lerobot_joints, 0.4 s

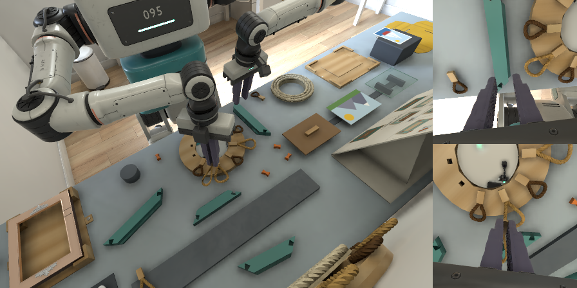R joints 85 10 -88 92 -99 93 -59, 440 7 888, 7 -4 -100, 64 77 1, 7. L joints 84 59 -90 140 -84 88 93, 244 190 887, -19 -5 -98, 22 -98 1, 27. Torso joints 342. Base. Camera 786 -62 1420, -59 15 -79, 39 92 -11
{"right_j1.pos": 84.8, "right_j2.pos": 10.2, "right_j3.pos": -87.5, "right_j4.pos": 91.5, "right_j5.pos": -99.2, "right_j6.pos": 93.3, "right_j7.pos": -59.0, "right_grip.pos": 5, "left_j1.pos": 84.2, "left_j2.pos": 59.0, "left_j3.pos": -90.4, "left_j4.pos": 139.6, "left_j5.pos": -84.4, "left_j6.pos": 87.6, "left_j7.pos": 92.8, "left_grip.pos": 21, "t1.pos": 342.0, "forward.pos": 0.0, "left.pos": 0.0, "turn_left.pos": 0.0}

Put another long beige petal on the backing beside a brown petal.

{"right_j1.pos": 81.3, "right_j2.pos": 15.7, "right_j3.pos": -87.4, "right_j4.pos": 108.2, "right_j5.pos": -98.8, "right_j6.pos": 96.7, "right_j7.pos": -15.5, "right_grip.pos": 5, "left_j1.pos": 81.2, "left_j2.pos": 81.6, "left_j3.pos": -91.0, "left_j4.pos": 140.6, "left_j5.pos": -85.6, "left_j6.pos": 88.2, "left_j7.pos": 74.1, "left_grip.pos": 21, "t1.pos": 342.4, "forward.pos": 0.2, "left.pos": 0.0, "turn_left.pos": 0.0}
